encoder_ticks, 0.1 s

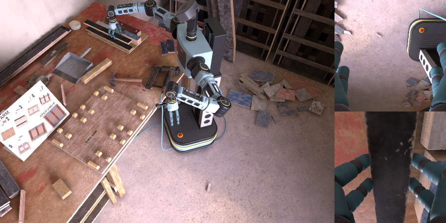R joints 96 68 -104 57 97 -84 128, 489 -572 897, 1 1 -100, -77 -64 -1, 43, tips 19 -28 130, 19 30 131, -19 30 131, -19 -29 131. L joints -63 79 91 123 101 -115 115, 310 421 1043, 0 0 -100, 0 -100 0, 112, tips 19 66 131, 19 -66 131, -19 -66 131, -19 66 131. Torso joints 650. Base. Camera 589 1332 2382, -16 -57 -81, -96 28 -1
3145,2827,860,2695,3151,1093,3504,43,19,-28,130,19,30,131,-19,30,131,-19,-29,131,1327,2948,3084,3448,3202,735,3353,112,19,66,131,19,-66,131,-19,-66,131,-19,66,131,650,0,0,2048

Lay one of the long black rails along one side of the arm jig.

3201,2826,833,2685,3150,1056,3419,28,19,3,116,19,-19,103,-19,-19,104,-19,18,104,1327,2948,3083,3448,3202,736,3353,112,19,66,131,19,-66,131,-19,-66,131,-19,66,131,650,0,0,2048
